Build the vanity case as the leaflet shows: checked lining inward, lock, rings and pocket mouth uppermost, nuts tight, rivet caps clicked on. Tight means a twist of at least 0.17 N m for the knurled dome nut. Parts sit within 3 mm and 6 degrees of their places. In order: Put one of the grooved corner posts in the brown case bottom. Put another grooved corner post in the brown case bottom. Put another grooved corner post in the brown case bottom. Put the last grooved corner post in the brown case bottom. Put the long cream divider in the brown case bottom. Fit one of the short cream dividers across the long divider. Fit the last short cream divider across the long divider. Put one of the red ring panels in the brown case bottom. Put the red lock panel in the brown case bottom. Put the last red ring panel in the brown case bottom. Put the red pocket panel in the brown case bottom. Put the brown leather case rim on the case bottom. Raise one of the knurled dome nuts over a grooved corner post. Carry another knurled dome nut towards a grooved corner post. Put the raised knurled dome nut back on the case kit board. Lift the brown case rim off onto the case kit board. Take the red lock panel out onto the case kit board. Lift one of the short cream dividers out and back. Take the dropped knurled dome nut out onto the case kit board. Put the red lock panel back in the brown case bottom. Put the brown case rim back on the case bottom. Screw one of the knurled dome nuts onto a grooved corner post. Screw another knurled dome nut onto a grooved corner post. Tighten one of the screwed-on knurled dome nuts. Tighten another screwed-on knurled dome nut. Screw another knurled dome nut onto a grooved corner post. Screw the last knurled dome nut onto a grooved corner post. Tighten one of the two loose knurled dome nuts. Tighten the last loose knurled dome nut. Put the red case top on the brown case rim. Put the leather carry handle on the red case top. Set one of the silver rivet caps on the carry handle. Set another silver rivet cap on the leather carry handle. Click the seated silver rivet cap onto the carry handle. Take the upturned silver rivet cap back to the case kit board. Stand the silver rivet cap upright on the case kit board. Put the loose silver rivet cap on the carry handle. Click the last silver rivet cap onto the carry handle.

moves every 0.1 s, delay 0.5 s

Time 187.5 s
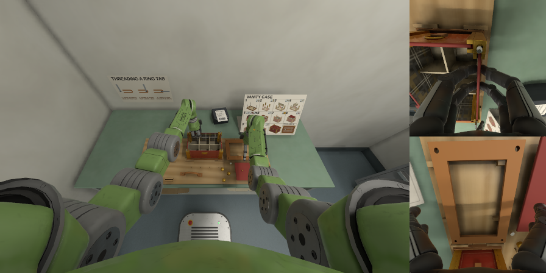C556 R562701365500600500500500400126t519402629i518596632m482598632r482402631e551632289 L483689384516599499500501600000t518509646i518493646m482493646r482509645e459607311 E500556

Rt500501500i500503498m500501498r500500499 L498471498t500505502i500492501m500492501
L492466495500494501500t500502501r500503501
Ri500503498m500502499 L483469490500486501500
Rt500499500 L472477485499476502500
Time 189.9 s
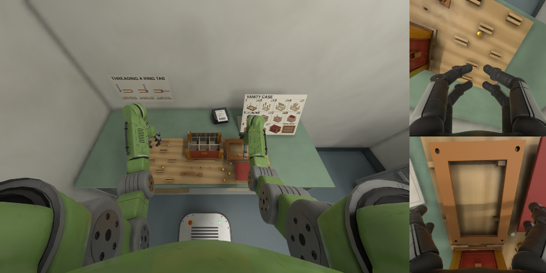C556 R562701365500600500500500400126t519407633i518593634m482593634r482408634e551632289 L420670354500600500406500466019t518517647i518482647m482482647r482517647e437620280 E500556

hold
L500499499
hold
R500502499
R500509499
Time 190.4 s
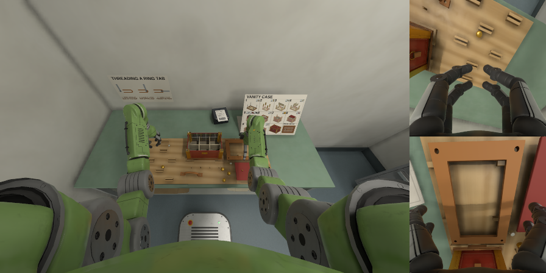C556 R563701365500600500500500400126t519407633i518593634m482593634r482408634e551633288 L420671354500600500406499466019t518517647i518482647m482482647r482517647e437620280 E500556

R500516499500501501500
R500519499
R500517499500500500500
R500512499
R500507498
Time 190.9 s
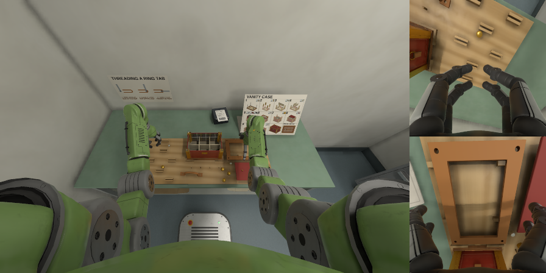C556 R563703365500600500500500400126t519407633i518593634m482593634r482408634e551632289 L420670354499600500406499466019t518517647i518482647m482482647r482517647e437620280 E500556

hold
hold
R500499499
Rt500503502i500497502m500498501r500502502
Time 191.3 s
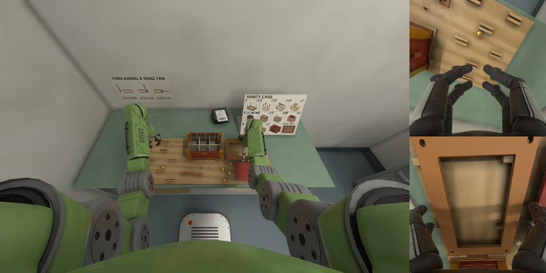C556 R562710365500600499499499400126t519407633i518593634m482593634r482408634e551632290 L420670354499600500406499466019t518517647i518482647m482482647r482517647e437620280 E500556

Rt500508506i500492506m500493505r500505504
Rt500511508i500489508m500489508
Rt500504503i500494504m500494504r500505504
Rt500499499i500499500m500499500r500505503
Rt500503502i500492504m500492504
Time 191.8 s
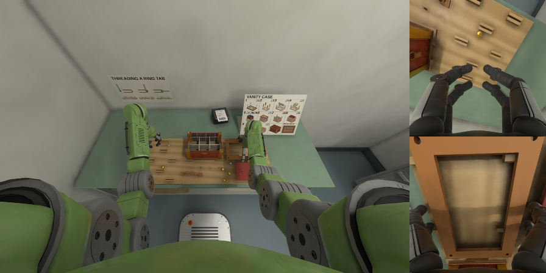C556 R562711365500600500499500400126t519407633i518593634m482593634r482408634e551632290 L420670354499600500406499466019t518517647i518482647m482482647r482517647e437620280 E500556

Rt500516507i500476510m500476510r500521509
Rt500527510i500458512m500458512r500538511
Rt500532510i500451512m500451512r500546511
hold
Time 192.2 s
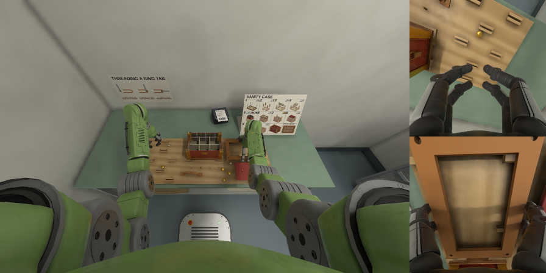C556 R562711365500600500499500400126t519413639i518588638m482588638r482412638e551632290 L420670354499600500406499466019t518517647i518482647m482482647r482517647e437620280 E500556

hold
R499486499
R496468499t500530509
R490450500t500528509i500454511m500454511r500541511
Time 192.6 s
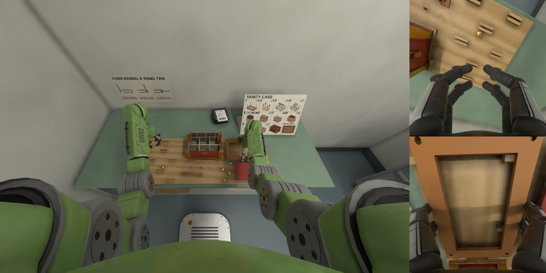C556 R563710365500600500499500400126t519415640i518585639m482585639r482415639e551632291 L420670354500600500406499466019t518517647i518482647m482482647r482517647e437620280 E500556

R485443499t500527508i500457511m500457511r500539510
R483446499t500525508i500459511m500459511r500536510
R483456499t500524508i500462511m500461511r500534510
R482470500t500523508i500463511m500463511r500533510
R477481501i500464511m500464511r500532510
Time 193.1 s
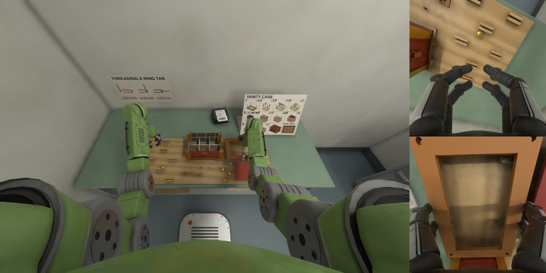C556 R561702365500600500499500400126t519415640i518585639m482585639r482415639e550633288 L420671354499600500406499466019t518517647i518482647m482482647r482517647e437620280 E500556

R464491500t500522508i500465511m500465511r500531510
R451495500
R441496499
R436496499
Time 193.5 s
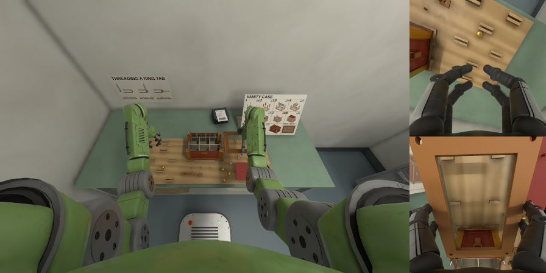C556 R554682365500600501499501400126t519415639i518585639m482585639r482415639e548631289 L420670354500600500406499466019t518517647i518482647m482482647r482517647e437620280 E500556

R434497499t500525509i500462511m500462511r500534510
R435497500t500526509i500460511m500460511r500536510
R438498500
R445499500t500527509i500459511m500459511r500537511
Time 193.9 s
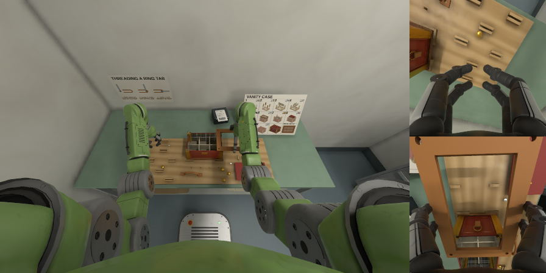C556 R537678365500600500499500400126t519415639i518585639m482585639r482414639e540630290 L420670354499600500406499466019t518517647i518482647m482482647r482517647e437620280 E500556

R462503499
R479507499
R492505499
hold
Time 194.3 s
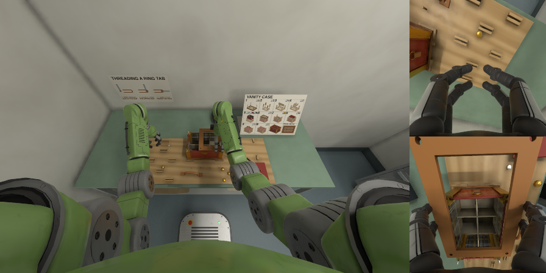C556 R510678366501600499499499400126t519415639i518585639m482585639r482415639e529627293 L420671354499600500406499466019t518517647i518482647m482482647r482517647e438620280 E500556

R502499499
hold
Ri500460511r500536510
hold
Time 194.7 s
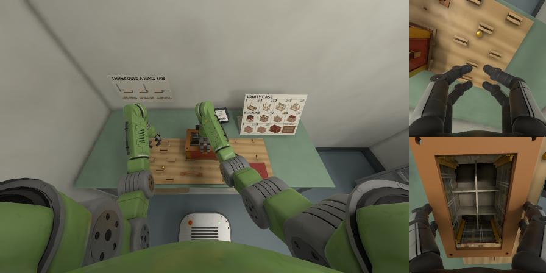C556 R495680366501600499499499400126t519415639i518585639m482585639r482415639e524624295 L420671354500600500406499466019t518517647i518482647m482482647r482517647e438620280 E500556

hold
R502499499t500526509m500460511r500535510
hold
hold
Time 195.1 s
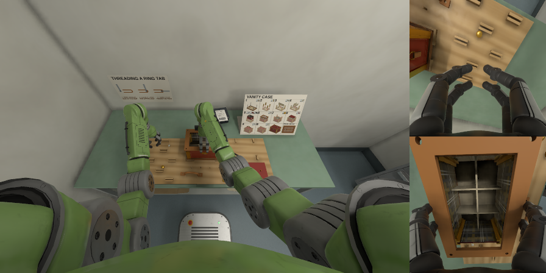C556 R495680366500600500499500400126t519415639i518585639m482585639r482415639e524625295 L420670354500600500406499466019t518517647i518482647m482482647r482517647e438620280 E500556

hold
Ri500461511m500461511r500534510
R502499499
R502500499
R501502499
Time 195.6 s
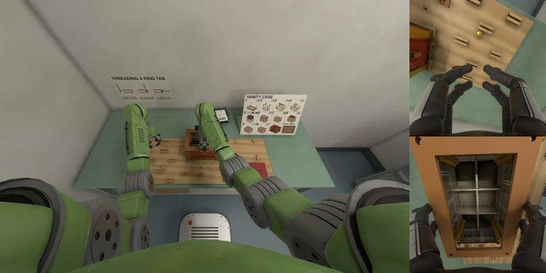C556 R495680366500600500499500400126t519415639i518585639m482585639r482415639e524625295 L420671354500600500406499466019t518517647i518482647m482482647r482517647e438620280 E500556

R501504499
R501504499
R501503499
R501503499
R501504498
R501504498
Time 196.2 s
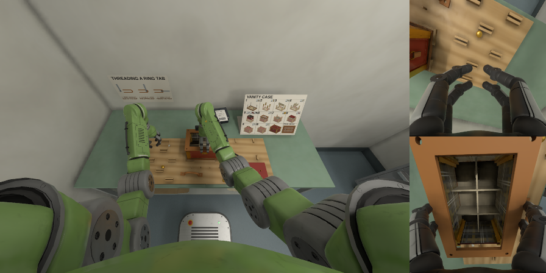C556 R495681366500600500499500400126t519415639i518585639m482585639r482415639e524625295 L420671354500600500406499466019t518517647i518482647m482482647r482517647e438620280 E500556

R501504499
R501503499
R501502499
hold
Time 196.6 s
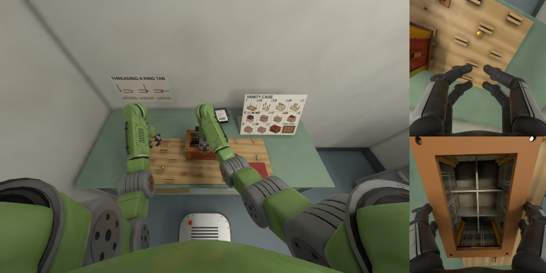C556 R495683366500600500499500400126t519415639i518585639m482585639r482415639e524625295 L420671354500600500406499466019t518517647i518482647m482482647r482517647e438620280 E500556

R501499499
hold
Ri500462511m500462511r500533510
Rt500513506i500481508m500481508r500516507
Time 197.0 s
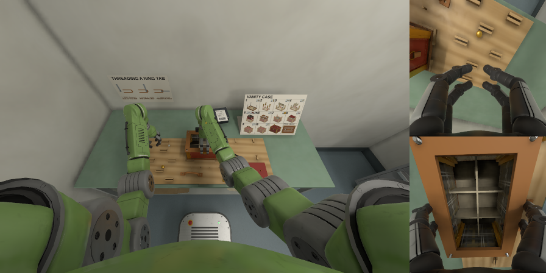C556 R495685366500600500499500400126t519415639i518585639m482585639r482415639e524625295 L420671354500600500406499466019t518517647i518482647m482482647r482517647e438620280 E500556

Rt500499500i500500501m500500501r500500501
Rt500499499i500501499m500501499r500499499
Rt500499499i500501499m500501499r500499499
Rt500499498i500501498m500501498r500499498
Rt500498498i500502498m500502498r500498498
Rt500493494i500506495m500506495r500493495
Rt500495496i500505496m500505496r500494496
Rt500497498i500503498m500503498r500497498
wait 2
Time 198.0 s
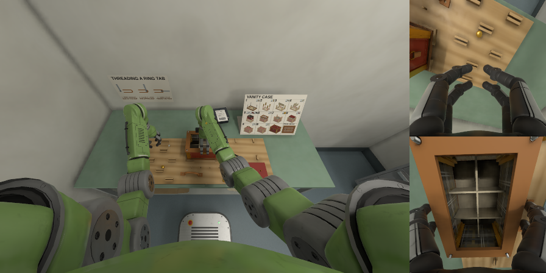C556 R495685366500600500499500400126t519412637i518588637m482588637r482412637e524625295 L420671354500600500406499466019t518517647i518482647m482482647r482517647e438620280 E500556

Ri500501500
R500494499m500501500
R500485499
R501481498
R501484498
R501489499
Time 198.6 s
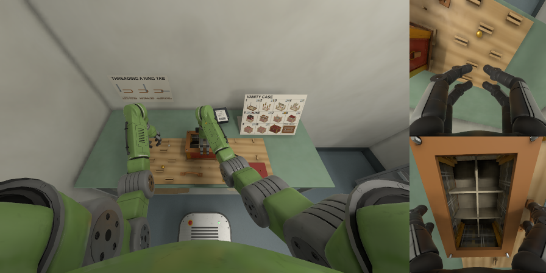C556 R495685366500600500499500400126t519407634i518592634m482592634r482408634e524625295 L420671354500600500406499466019t518517647i518482647m482482647r482517647e438620280 E500556

R501494499
hold
hold
Lt500501500r500501500
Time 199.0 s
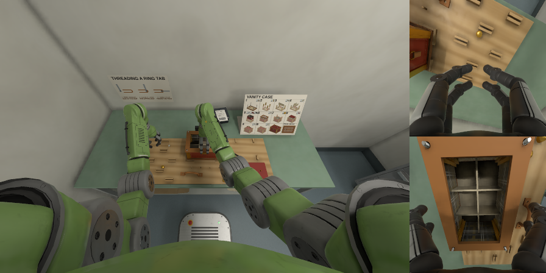C556 R495680366500600500499500400126t519407634i518593634m482594634r482408634e524625295 L420671354500600500406499466019t518517647i518482647m482482647r482517647e438620280 E500556

Lt500508503i500492503m500492503r500508503
Lt500526505i500474505m500474505r500526505
Lt500545503i500456503m500456503r500544503
Lt500544498i500452497m500452497r500548497
Lt500532495r500535495
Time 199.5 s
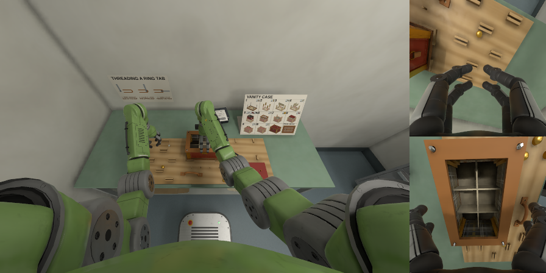C556 R495678366500600500499500400126t519407634i518593634m482593634r482408634e524624295 L420671354500600500406499466019t518517647i518482647m482482647r482517647e438620280 E500556

Lt500516495i500482495m500482495r500518495
Lt500507498
hold
hold
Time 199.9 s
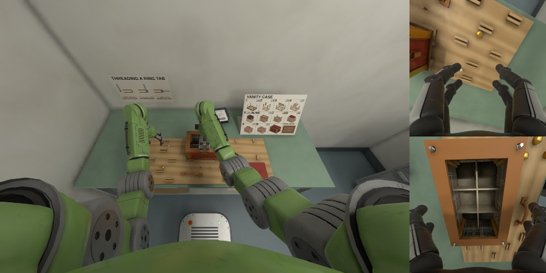C556 R495678366500600500499500400126t519407634i518593634m482593634r482408634e524624295 L420671354500600500406499466083t518551652i518452652m482452652r482548652e438620280 E500556

Rt500502501i500498501m500498501r500501501
Rt500507506i500493505m500493505r500506505
Rt500513510i500487509m500486509r500512509
Rt500516511i500483511m500483511r500516511
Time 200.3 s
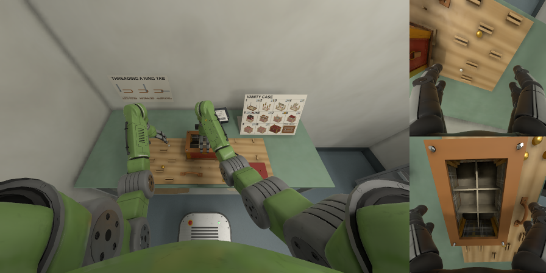C556 R495678366500600500499500400126t519407634i518593634m482593634r482408634e524624295 L420671354500600500406499466126t518574647i518427647m482427647r482574647e438620280 E500556

Rt500513507m500486508r500514508
Rt500507504i500491505r500509505
Rm500496502
hold
Lt500498500i500501500m500501500r500499500
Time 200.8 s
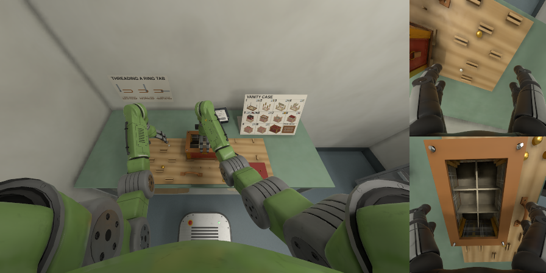C556 R495678366500600500499500400126t519416641i518585640m482585640r482415640e524624295 L420671354500600500406499466126t518574647i518426647m482426647r482574647e438620280 E500556

R512498497500498500500 L512499497501500500500t500493500i500506500m500507500r500493500
R526497495500495500500 L527500494t500488500i500512500m500512500r500488500
R543495492500491500500 L545501490t500489500i500511500m500511500r500489500
R556494489500489500500 L557501488501500500500t500491500i500511500m500511500r500489500
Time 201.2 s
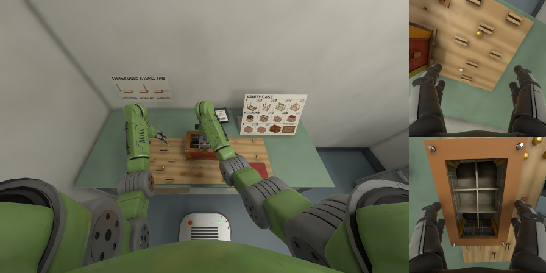C556 R495678366500600500499500400126t519426647i518574646m482574646r482426646e524624295 L420671354500600500406499466126t518574647i518426647m482426647r482574647e438620280 E500556

R562493488500488500500e515507492 L563502487t500494500i500511500m500511500r500489500e518505485
R563493489500488500500e525509488 L564502487501500500500t500495500i500511500m500511500r500489500e517503487
R563494489500488500500 L564502487501500500500t500495500i500511500m500511500r500489500
R562495488499487499500 L563503487501500500500t500493500i500511498m500511498r500489498
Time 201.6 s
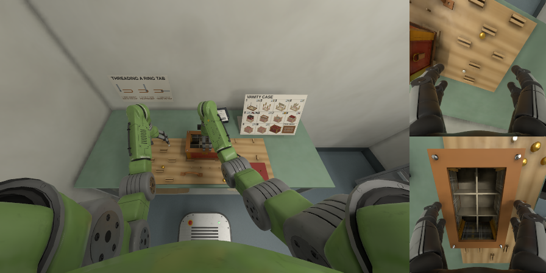C556 R503677365500600500504500400126t519426647i518574647m482574646r482426647e530627292 L428671353500600500406500466114t518565647i518435647m482436647r482565647e442622276 E500556

R561493490499487499500 L563503487t500492500i500511494m500511494r500489494
R562493489500488499500 L563503487501501499500t500492499i500512488m500512488r500488488
R559494489500488500500 L563502488502501499500t500491498i500512486m500512486r500488486
R554494490500489499500 L563502487t500491494i500511489m500511489r500489489
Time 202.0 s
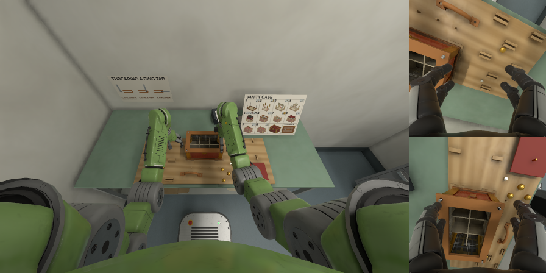C556 R528675361499600501522501402126t519426647i518574647m482574646r482426647e539632286 L453672348498600502406499466093t518557647i518448647m482448647r482552647e448625271 E500556

R541495492499492499500 L561503487501500500500t500491491i500510494m500510494r500490494
R527497495499495499500 L558504488501500500500t500491488i500503498m500503498r500497498
R514498497500497499500 L550505490501500499500t500489489i500504499m500504499r500496499
L538507493t500490493m500502500r500497500
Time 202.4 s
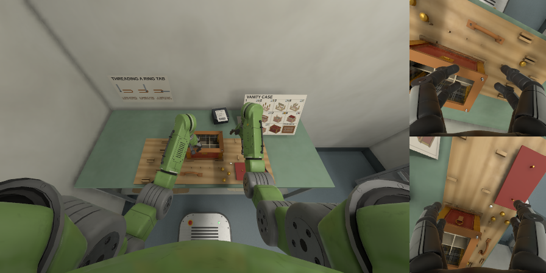C556 R554672356499600501539501408126t519426647i518574647m482574646r482426647e549632282 L480674343498600504406499466068t518547647i518463639m482463639r482537639e456626269 E500556

L528512494501500499500t500492497i500503500
R498499499 L523519495t500502502i500505499m500505499r500495499
R499499499 L518531496t500497499i500501500m500501500r500499500
L513542497t500498499
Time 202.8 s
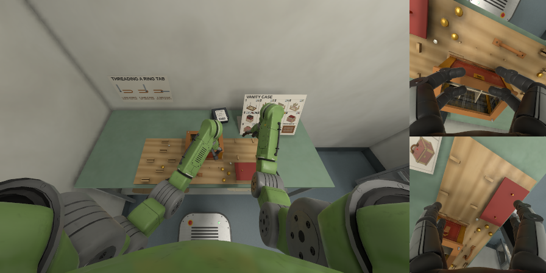C556 R569671354499600500549500413126t519426647i518574647m482574646r482426647e553631282 L506675338497600506406499466046t518535636i518473631m482473631r482527631e465626272 E500556

L509549497r500502501
L506550498
L502541499r500501500
L499528500
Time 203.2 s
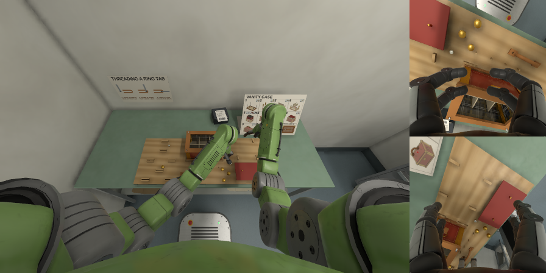C556 R570671354500600500550500413126t519426647i518574647m482574646r482426647e553631282 L518682335497600506406499466036t518528632i518477630m482476630r482523630e471628273 E500556

L498515500
hold
L499500499501500499500
hold
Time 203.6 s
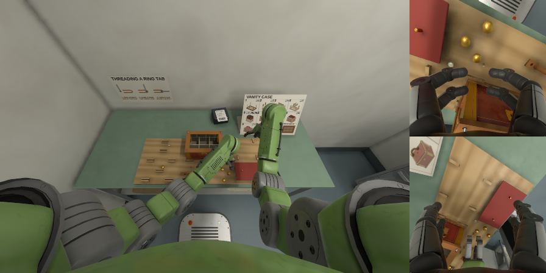C556 R570671354500600500550500413126t519426647i518574647m482574646r482426647e553631282 L522703334496600506406499466033t518525630i518476630m482476630r482524631e472631274 E500556

hold
hold
hold
R497499499 L498500500
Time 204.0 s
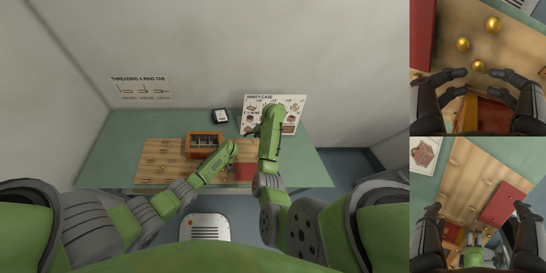C556 R570671354500600500550500413126t519426647i518574647m482574646r482426647e553631282 L522708335497600506406500466033t518525630i518476630m482476630r482524630e472632274 E500556

hold
L498499499
hold
hold
L499508500
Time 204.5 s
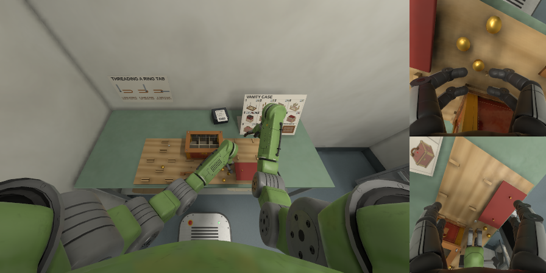C556 R570671354500600500550500413126t519426647i518574647m482574646r482426647e553631282 L522708335498600507406500466033t518525630i518476630m482476630r482524630e472632274 E500556

L500516500
L499517499
L499512499
L499506499
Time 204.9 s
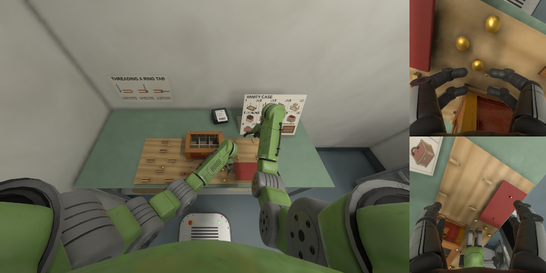C556 R570671354500600500550500413126t519426647i518574647m482574646r482426647e553631282 L522708335498600507406500466033t518525630i518476630m482476630r482524630e472632274 E500556

hold
Li500499501
Lt500499501
Lt500497501i500501501m500503500r500497500
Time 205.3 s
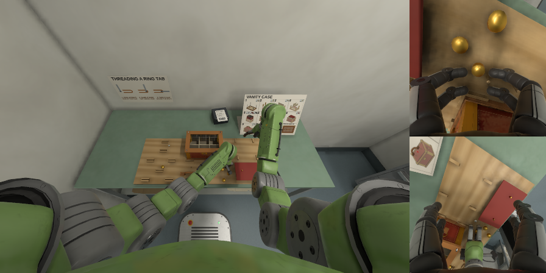C556 R570671354500600500550500413126t519426647i518574647m482574646r482426647e553631282 L522715335497600507406500466033t518525630i518476630m482476630r482524630e473632275 E500556

Lt500491501i500507501m500508500r500492500
Lt500488500i500511501m500511500r500488500
Lt500501500i500501500m500501500r500499500
Lt500500499i500504498m500504498r500496498
Lt500498497i500507496m500506496r500494496
